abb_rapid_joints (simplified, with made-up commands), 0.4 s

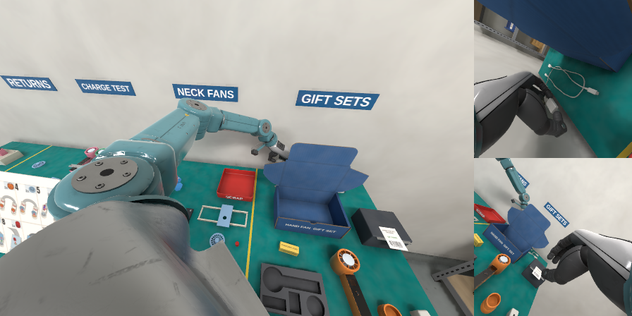R joints 73 76 -78 122 106 -19 -29, 457 -183 263, 29 41 -86, 49 71 50, 23, tips 15 27 124, 21 65 125, 4 66 125. L joints 87 56 -106 65 125 -33 -71, 595 405 107, 23 17 -96, -59 81 0, 21, tips 17 -21 107, 18 -69 108, 6 -45 64. Torso joints 345. Base. Head 54 40. Camera 105 69 611, 45 62 -65, 81 -58 0
T_ROB_R: MoveAbsJ [72.6,75.9,-77.7,122.2,106.4,-19.5,-28.7], v10, fine, tool0;
T_ROB_R: g_MoveTo 23.1;
T_ROB_R: Set_thumb [15.1,27.5,124.3];
T_ROB_R: Set_index [20.8,65.3,125.0];
T_ROB_R: Set_middle [4.4,65.9,125.1];
T_ROB_L: MoveAbsJ [86.7,56.1,-106.1,65.4,124.6,-32.5,-71.0], v10, fine, tool0;
T_ROB_L: g_MoveTo 20.6;
T_ROB_L: Set_thumb [16.7,-21.0,106.6];
T_ROB_L: Set_index [17.5,-68.5,107.6];
T_ROB_L: Set_middle [6.2,-44.8,64.1];
Set_torso [345.1];
Set_base [0.0,0.0,0.0];
Set_head [54.3,40.2];

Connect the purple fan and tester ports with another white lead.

T_ROB_R: MoveAbsJ [72.6,75.9,-77.7,122.2,106.3,-19.5,-28.7], v10, fine, tool0;
T_ROB_R: g_MoveTo 22.9;
T_ROB_R: Set_thumb [15.2,27.1,124.1];
T_ROB_R: Set_index [20.7,65.2,125.0];
T_ROB_R: Set_middle [4.5,65.7,125.0];
T_ROB_L: MoveAbsJ [87.7,56.6,-106.3,66.2,123.8,-33.2,-70.0], v20, fine, tool0;
T_ROB_L: g_MoveTo 17.1;
T_ROB_L: Set_thumb [16.4,-22.5,105.4];
T_ROB_L: Set_index [17.6,-64.5,106.0];
T_ROB_L: Set_middle [6.2,-44.6,63.4];
Set_base [-0.2,0.2,0.0];
